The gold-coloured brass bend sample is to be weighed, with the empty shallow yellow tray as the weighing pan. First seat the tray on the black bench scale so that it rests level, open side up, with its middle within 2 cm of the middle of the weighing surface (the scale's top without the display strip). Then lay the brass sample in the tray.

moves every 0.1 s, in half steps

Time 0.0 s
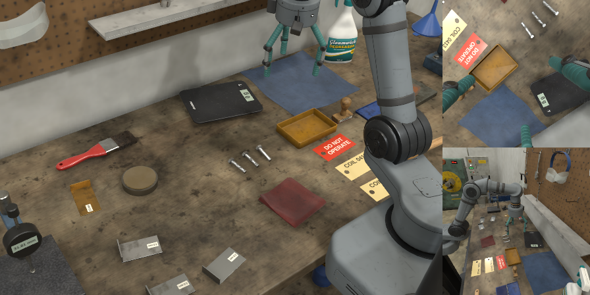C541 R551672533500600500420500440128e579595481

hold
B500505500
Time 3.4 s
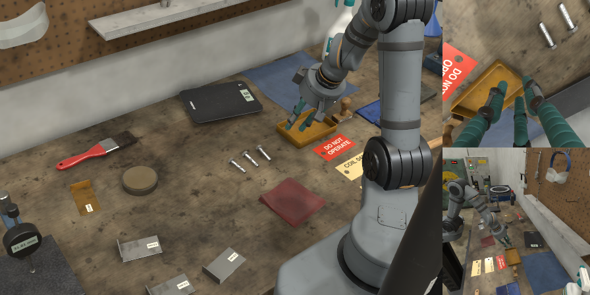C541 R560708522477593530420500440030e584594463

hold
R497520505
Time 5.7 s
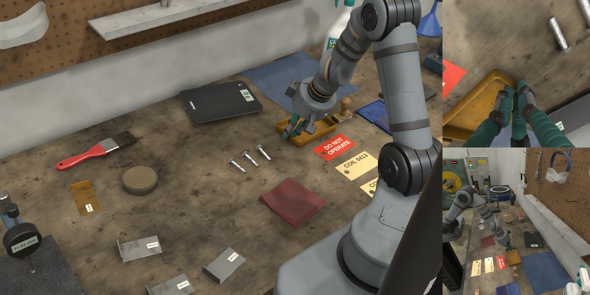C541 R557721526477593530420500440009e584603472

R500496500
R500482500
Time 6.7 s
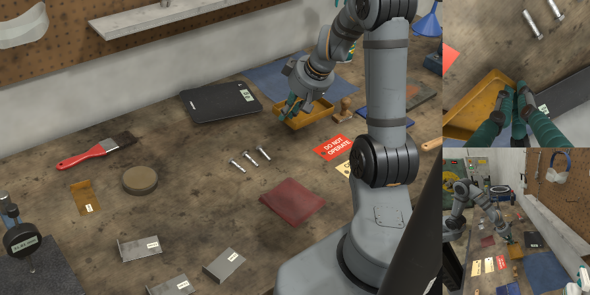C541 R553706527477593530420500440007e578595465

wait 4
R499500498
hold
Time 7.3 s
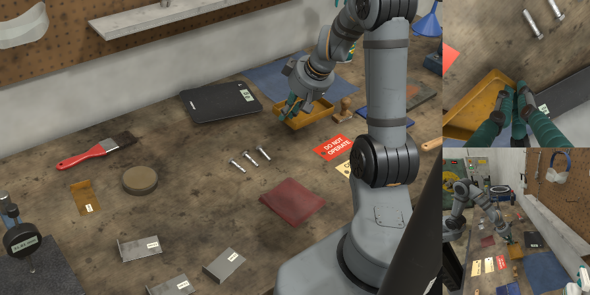C541 R553707527477593530420500440007e578595465

hold
R500500500
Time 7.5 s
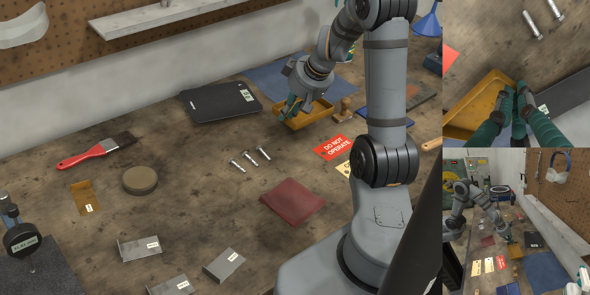C541 R553707527477593530420500440007e578595465

R496500501
R468500512
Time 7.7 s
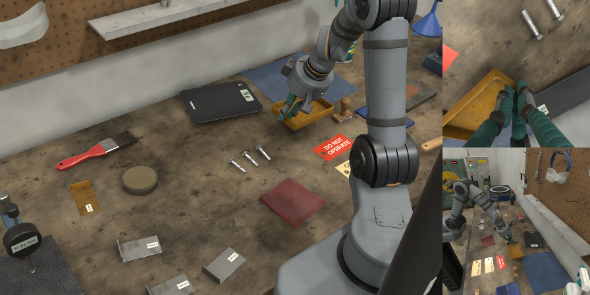C541 R552707527477593530420500440007e578595465

R437500526
R414500533
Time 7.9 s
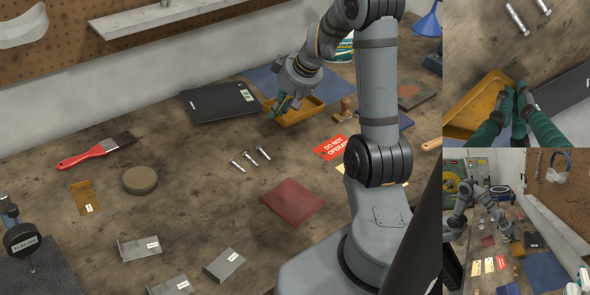C541 R544707531477593529420499440007e573596467

R406500535502500499500
R403498535
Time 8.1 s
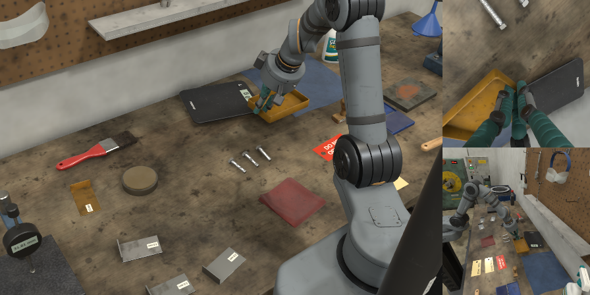C541 R534707535478593529420500440007e566598470

R403498535
R403498538
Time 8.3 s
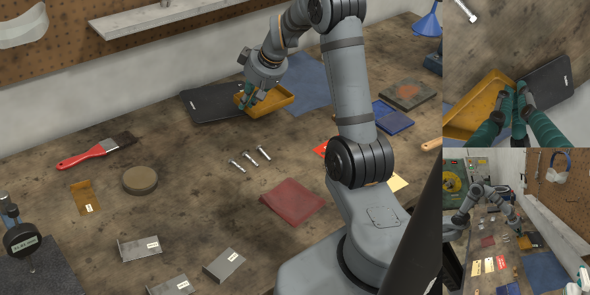C541 R523706538478593529420500440007e558601472

R403498538
R404500536
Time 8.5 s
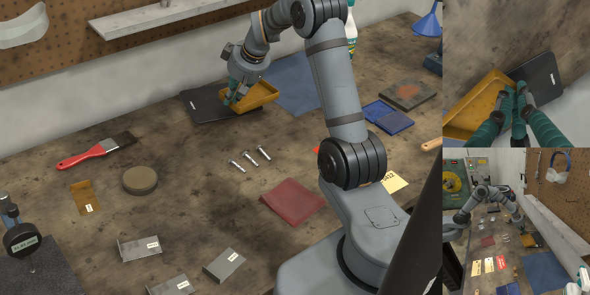C541 R513706543478593529420500440007e551605474

R403502535
R407510534
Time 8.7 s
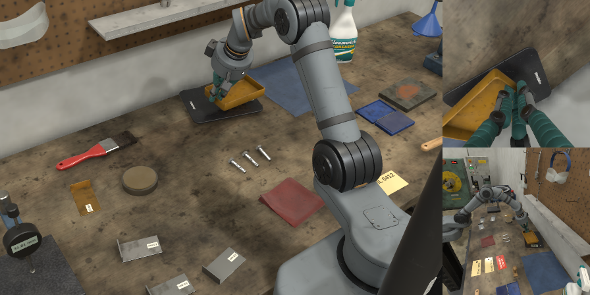C541 R505707545478593529420500440007e544610477

R414520533
R436532527
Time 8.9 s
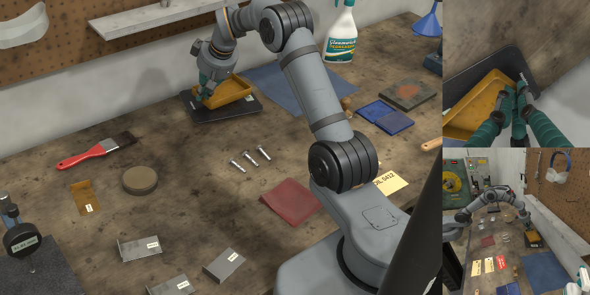C541 R494710550478593529420500440007e537616479

R458540519
R481536509
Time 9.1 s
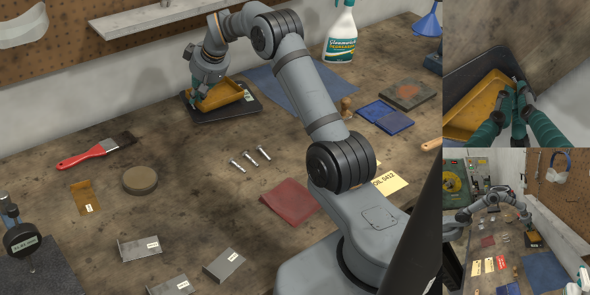C541 R491715551478593529420500440007e533621481

R494528502
R500516500
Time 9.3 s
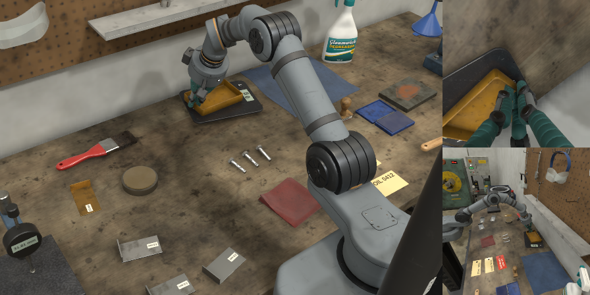C541 R490717551478593530420500440007e533623482

hold
hold
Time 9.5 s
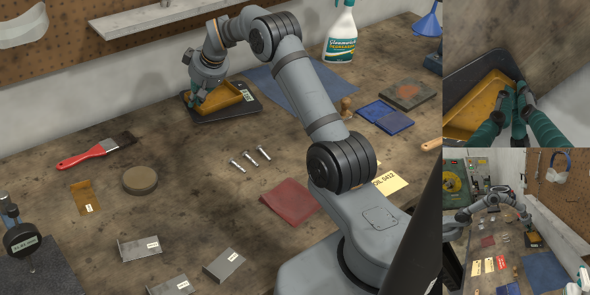C541 R490717551478593530420500440007e533623482

R500502500500500500522
R501498502
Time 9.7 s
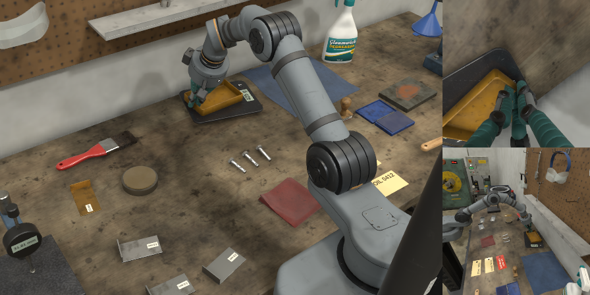C541 R490717551478593530420500440009e533623482

hold
hold
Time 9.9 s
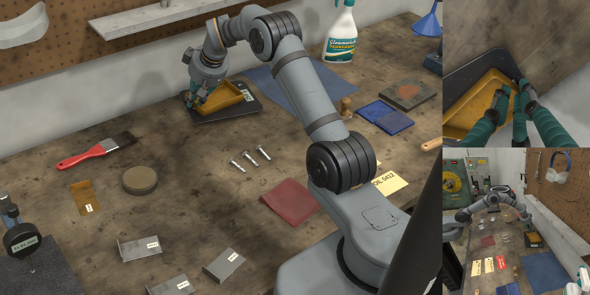C541 R490716551478593530420500440021e533623482

hold
R500502500
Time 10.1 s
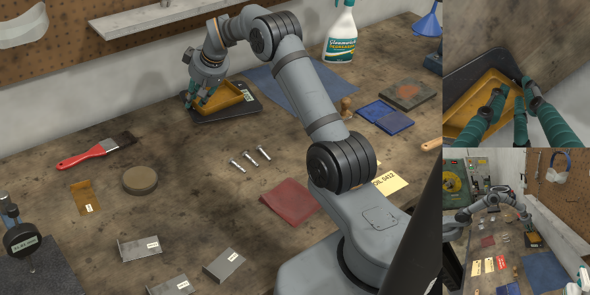C541 R490716551478593530420500440029e533623482

hold
hold
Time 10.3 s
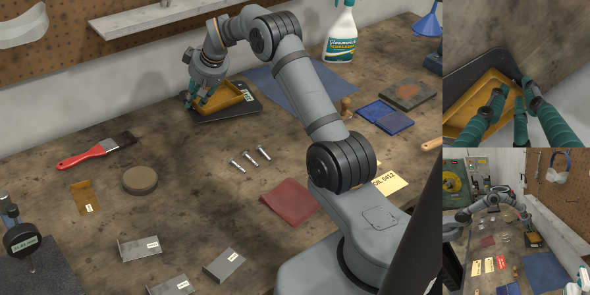C541 R490716551478593530420500440029e533623482

R497474497
R493448492
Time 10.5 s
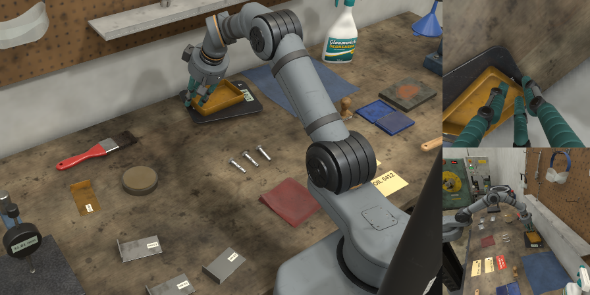C541 R490713551478593530420500440030e533622481

R482438476500490500500
R469446458500480500500
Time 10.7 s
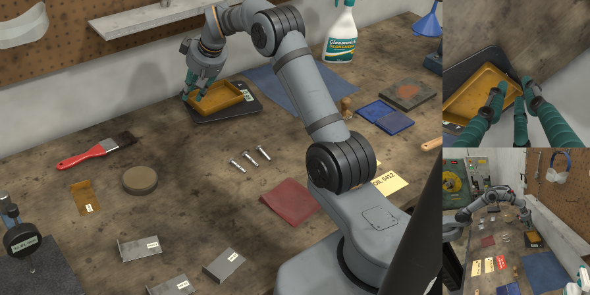C541 R487706548476593529423500436030e533618479

R455464443500472500500
R446480433499466498500
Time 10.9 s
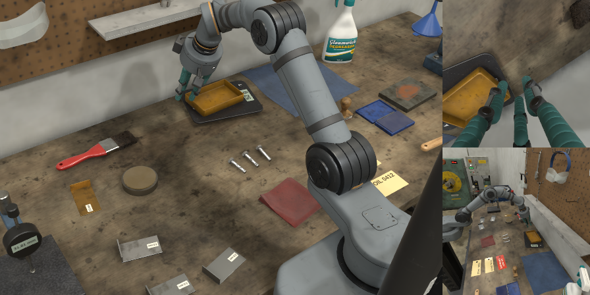C541 R482703541473593527431501428030e533615476

R444492430499464498500
R444500427498464501500
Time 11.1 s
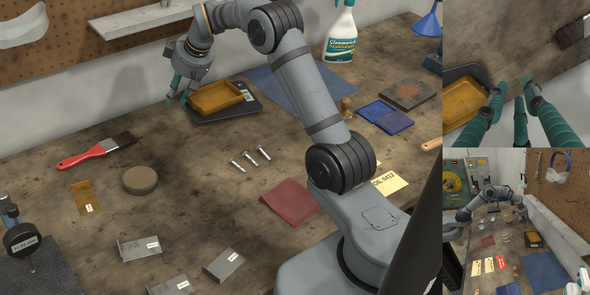C541 R476702534470593522441501419030e531613473

R444504427498462501500
R445504428498462501500
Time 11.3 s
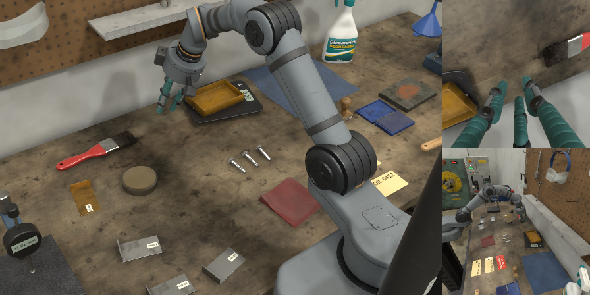C541 R470702526467593518453500411030e529612470

R442504428500462500500
R442504425500464500500
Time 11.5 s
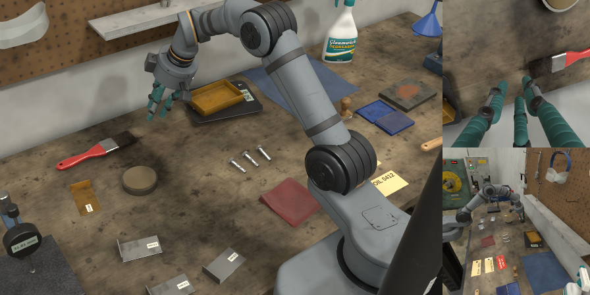C541 R465703520465593514463501407030e527612468

R442504425497464500500
R445504428497462500500
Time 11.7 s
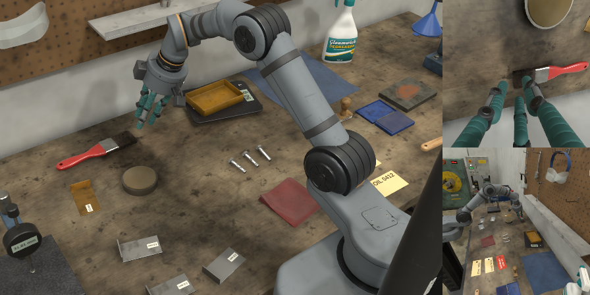C541 R457703510464593508479500402030e524612466

R445504428500462500500
R444504427500464500500
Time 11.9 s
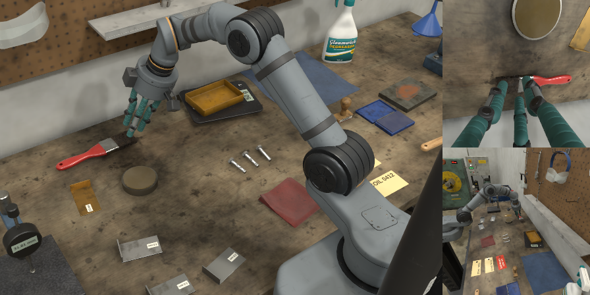C541 R451704502463593503494500400030e521613464

R442504425500464500500
R444506427498464501500
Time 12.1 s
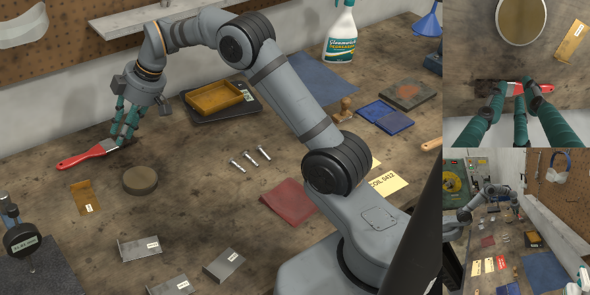C541 R445704494463593498507500400030e517615462

R445508428498464501500
R446510430500462500500
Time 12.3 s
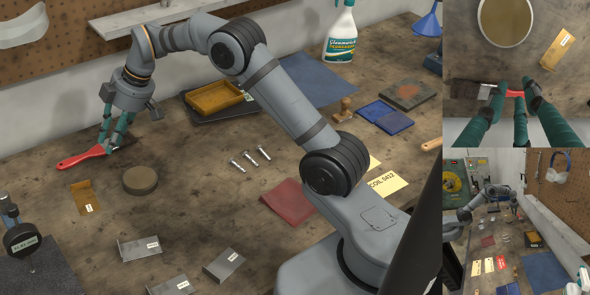C541 R439705487464593492520500402030e513617460

R445512428500462500500
R448516431500466500500
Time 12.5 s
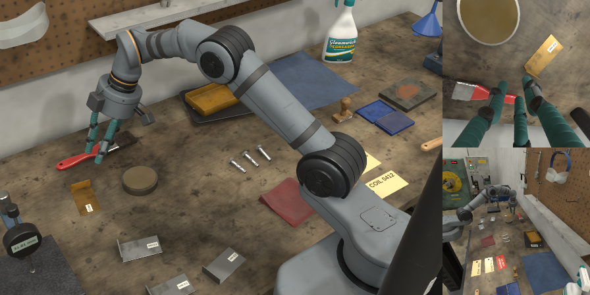C541 R433707479465593487534500406030e508621458

R455518443498470501500
R466518455498476501500
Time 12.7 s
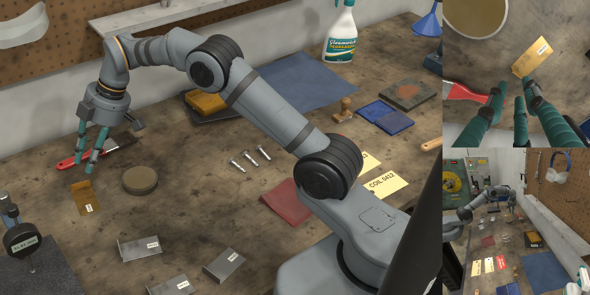C541 R429708474467593484542500409030e503625456

R483512478
R493504492501496502500
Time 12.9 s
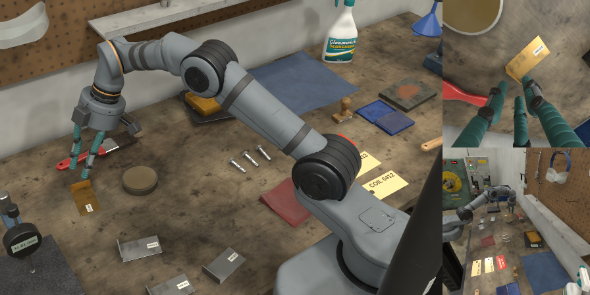C541 R427710471467593482547500412030e501627455

R500498500
hold
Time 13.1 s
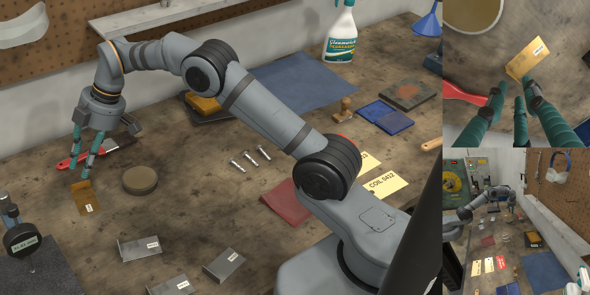C541 R427709471467593483548500412030e501627455

hold
hold
R493520501
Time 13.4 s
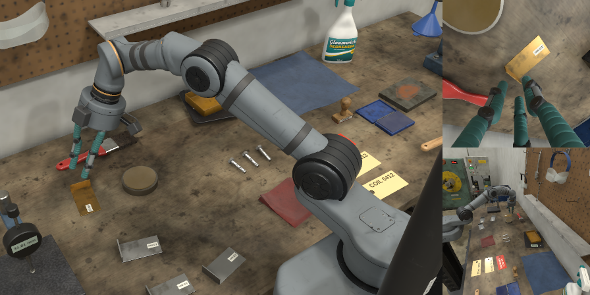C541 R427709471467593483547500412030e501627455

R486540502
R483546499
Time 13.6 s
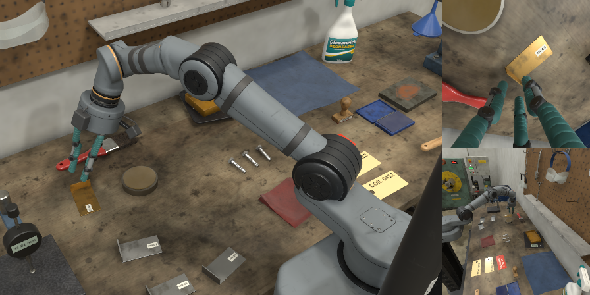C541 R426714472467593483547500412030e499630455

R486538496
R490530495500500500500
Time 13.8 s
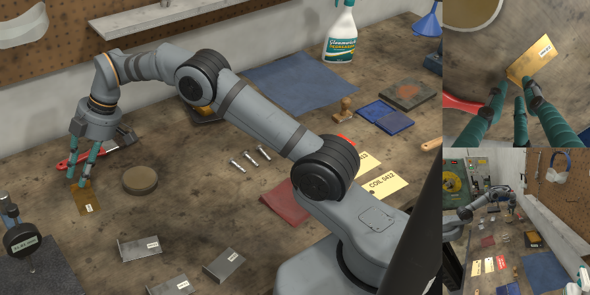C541 R424718471467593482547500412030e498633455

R493520498
R496512498
